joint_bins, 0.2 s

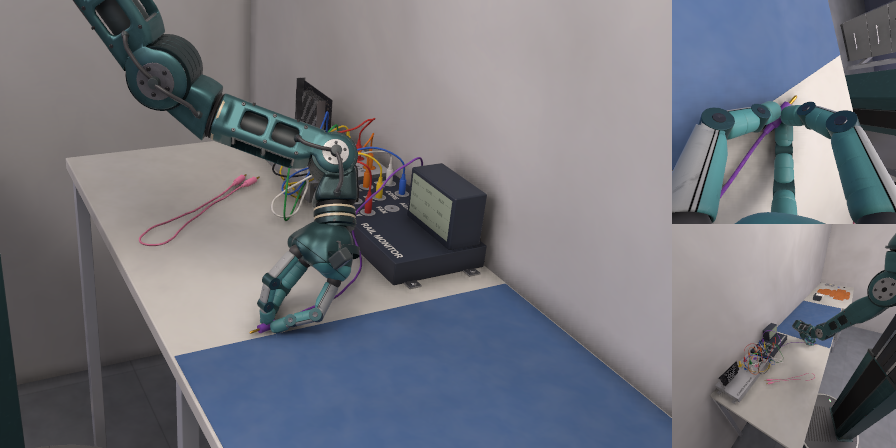R joints 58 28 46 -42 -69 -164, 163 -394 16, -69 16 -70, -14 93 35, 4, tips 0 -13 151, 5 3 148, -12 7 152. Torso joints 779. Base. Camera -589 -1072 677, 71 54 -45, 63 -77 6

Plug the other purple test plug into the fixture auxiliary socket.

128 127 132 129 126 126 0 128 128 128 128 128 128 128 128 128 128 128 128 128
